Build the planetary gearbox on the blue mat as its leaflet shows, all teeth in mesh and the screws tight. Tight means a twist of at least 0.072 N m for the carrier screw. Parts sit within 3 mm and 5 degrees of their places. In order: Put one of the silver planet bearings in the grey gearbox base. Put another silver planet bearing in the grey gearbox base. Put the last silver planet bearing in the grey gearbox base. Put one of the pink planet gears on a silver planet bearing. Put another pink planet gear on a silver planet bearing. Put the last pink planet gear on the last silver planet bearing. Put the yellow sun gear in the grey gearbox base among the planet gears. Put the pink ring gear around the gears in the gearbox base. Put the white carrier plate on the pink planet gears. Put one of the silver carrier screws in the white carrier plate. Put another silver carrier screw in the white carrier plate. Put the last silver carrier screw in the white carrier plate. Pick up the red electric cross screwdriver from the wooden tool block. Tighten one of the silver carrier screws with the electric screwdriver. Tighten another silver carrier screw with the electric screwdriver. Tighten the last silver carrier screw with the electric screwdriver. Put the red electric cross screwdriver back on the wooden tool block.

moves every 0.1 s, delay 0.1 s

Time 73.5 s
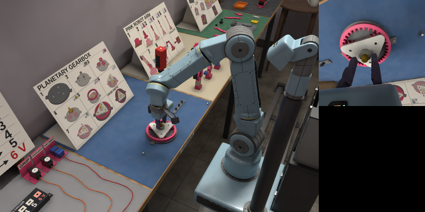C539 R496714483500600500443500418035e563617476

R514484513500507500500
R524493522500509500500
R533499531500511500481
R539500537500513500500
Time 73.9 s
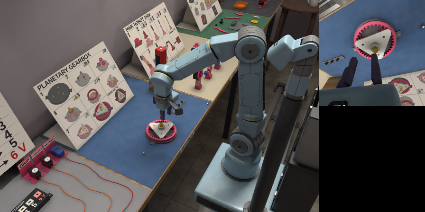C539 R502707489499600500435499424035e571615471

R543500540500514499500
R543500541500514499500
R543500541501514500500
R544500541501515500500
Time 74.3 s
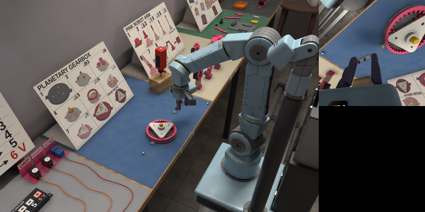C539 R520707505500600499421499439035e579614467

R544501540501515499500
R544505541500515499500
R540512538500515499500
R534522532500514499500
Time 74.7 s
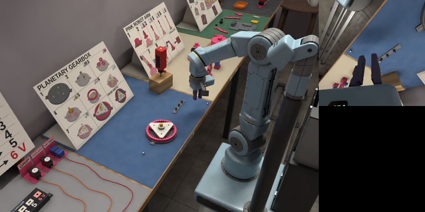C539 R540708522499600500409499458016e582614467

R524524523501511499500
R513518513501507500500
R506511506501504500500
R502506503
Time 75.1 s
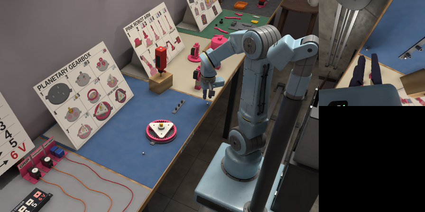C539 R551716532500600500404500474016e579615475

R501502501
hold
R500500500
hold
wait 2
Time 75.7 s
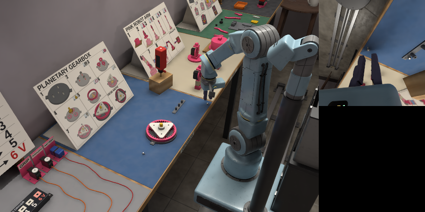C539 R552718533500600500403500475016e579615476

R501505500
R501509500
R501513501
R501514501
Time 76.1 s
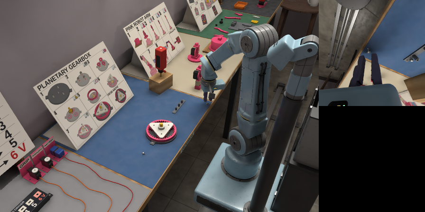C539 R552720533500600500403500475016e578615477

R501513500
R501510500
R500505500
hold
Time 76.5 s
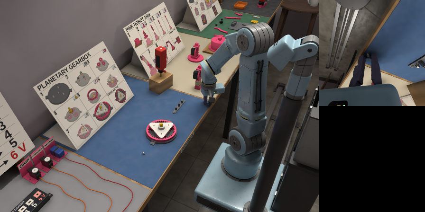C539 R552725533500600500403500475016e576616481

hold
R500500500500500500484
hold
hold
hold
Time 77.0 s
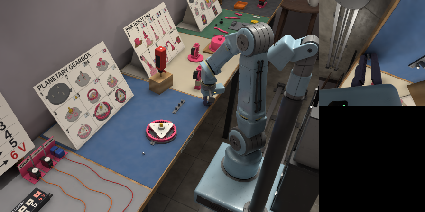C539 R552726533500600501403500475009e576616482

hold
hold
hold
hold
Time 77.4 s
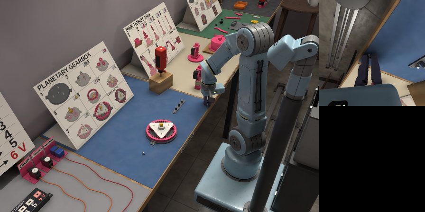C539 R552726533500600501403500475008e576616482

R499494500499501500500
R498489499499503500500
R491491497500510500500
R484496495500518500500
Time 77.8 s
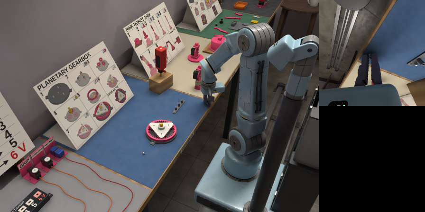C539 R552723533500600500403500477008e577615480

R476500492500527500500
R471501490500532500500
R472501490500531500500
R477502492500526501500
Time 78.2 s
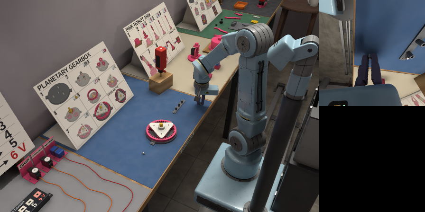C539 R542722530500600500401500514008e575615480

R485506495500518501500
R492510497499509500500
R498508499
R500503500
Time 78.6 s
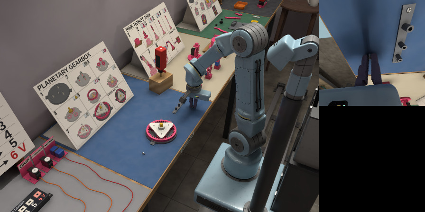C539 R535725528500600500409500541008e571616482

hold
hold
R500500500500500500510
R500500500500500500508
hold
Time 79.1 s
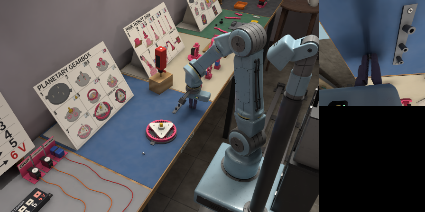C539 R535726528500600500409500541009e571616483

hold
R500498500
R499493501
R499488501
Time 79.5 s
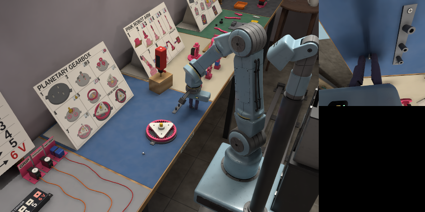C539 R535725528500600500409500541016e571616483

R502483500501499500500
R504483499501494500500
R504490499500486500500
R502497500499477500500
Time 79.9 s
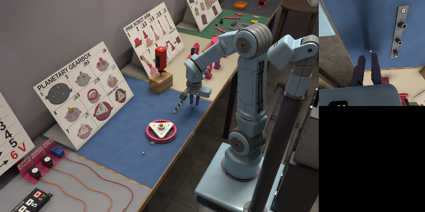C539 R535720528500600500408500540016e574615478

R501500500500468500500
R501500500500461500500
R501500500500458500500
R501500500500458500500
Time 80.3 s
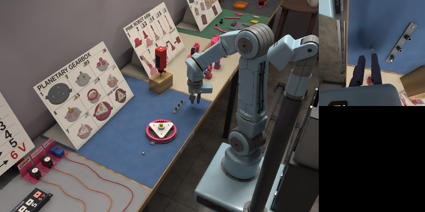C539 R536718528500600500400500493016e575615478

R501500499501457500500
R501500500501457500500
R501500500500457500500
R501500500500458500500
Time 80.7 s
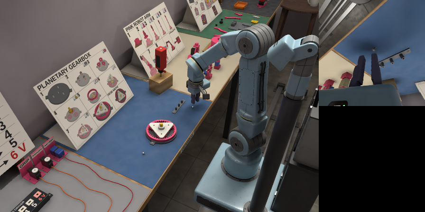C539 R537718527500600500420500440016e575615477

R501500500501458500500
R502500500501458500500
R502500500500458500500
R501500499500458500500
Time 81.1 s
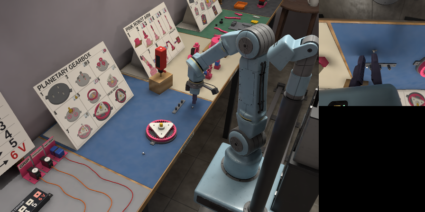C539 R537718528500600500472500404016e575615477

R501500500500458500500
R501500500500457500500
R501500500501457500500
R501500500501458500500
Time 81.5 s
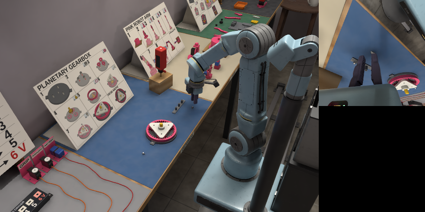C539 R538718527500600500543500410016e576615477

R501500500500461500500
R501500500500468500500
R501500500500479500500
R501500500500488500500
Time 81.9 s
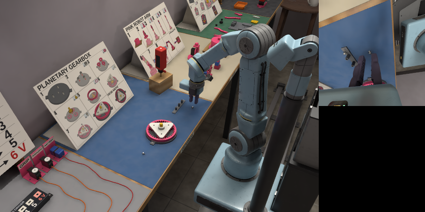C539 R538718527500600500585500448016e576615477

R500500500500494500500
hold
hold
R500500500500500500500
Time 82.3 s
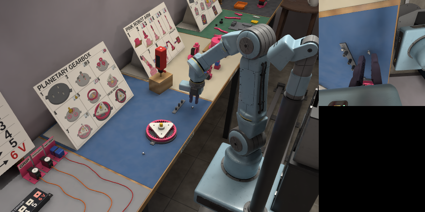C539 R538718527500600500591500458016e576615477

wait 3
R499504501500501500500
R498508501500502500500
R498512501500502500500
R499514500500502500500
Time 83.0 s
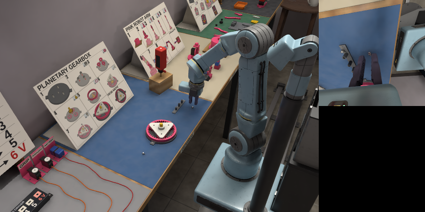C539 R538720528500600500590500457016e575615478

R499513500
R500509500e499501509
R500504500
R500501500
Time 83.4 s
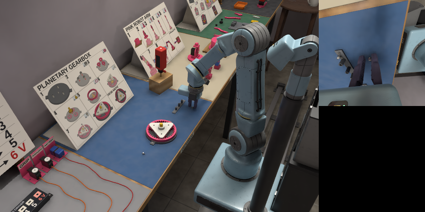C539 R537725528500600500590500456016e573616482

hold
R500500500500500500484
hold
hold
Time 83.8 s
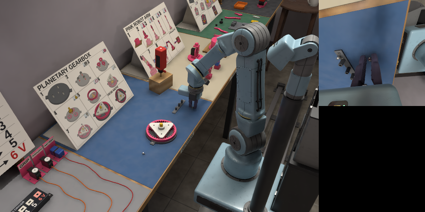C539 R537725528500600500590500455009e573616483

hold
hold
hold
hold
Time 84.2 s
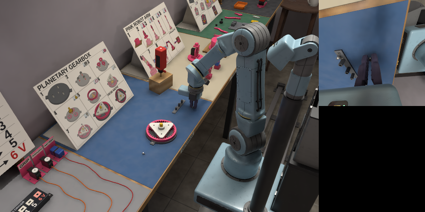C539 R537725528500600500590500455008e573616483

hold
R500494500
R499486499502500499500
R495476496507501496500
R489472492513501493500
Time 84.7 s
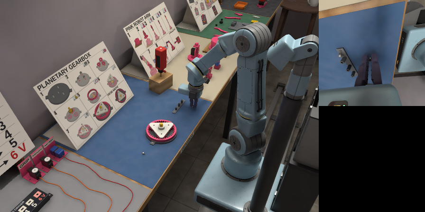C539 R537722527500600501590500455008e574615480

R481479485517501491500
R475488480519501491500
R471495477520501490500
R469497474521501490500
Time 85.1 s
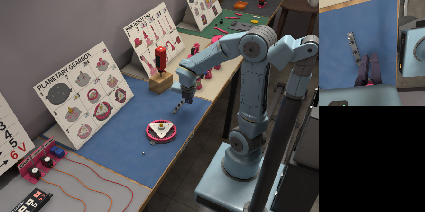C539 R530713522513596524589500454008e576614472

R467498474521501489500
R465498472522501489500
R463498471523501489500
R464497470523502488500
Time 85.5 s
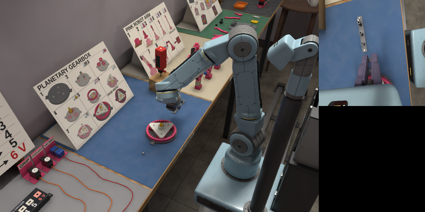C539 R515712510528580553588500453008e562617478

R464497470523502487500
R466498471522502487500
R468499473521501488500
R477503480516501491500
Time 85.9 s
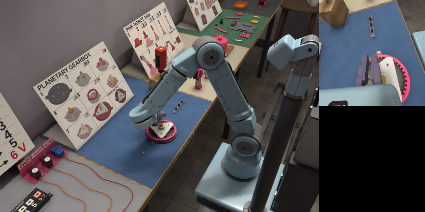C539 R499710497541552575587501451008e534627478

R487506489511501494500
R494506496506501496500
R498504498503501498500
R500502499501500499500
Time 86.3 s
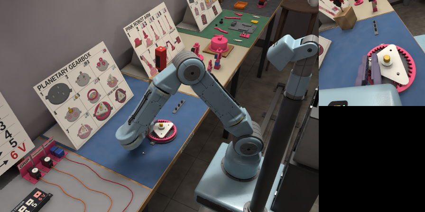C539 R492712491546533582587501451008e520636470

hold
hold
hold
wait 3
R500504501
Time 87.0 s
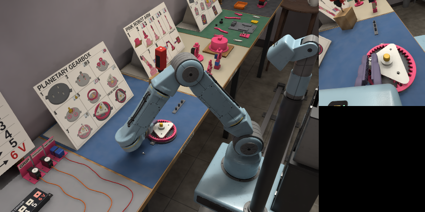C539 R492712491546532583587501451008e520637470

R500508501
R499508500
R500505500
R500504500
